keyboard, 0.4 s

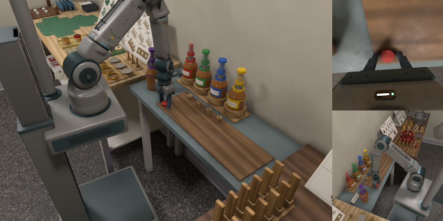R -20 794 1089, 1 100 0, 56 0 -83, 58. Base. Camera 816, -1 61 79, 100 2 0

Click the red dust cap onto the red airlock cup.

> x58
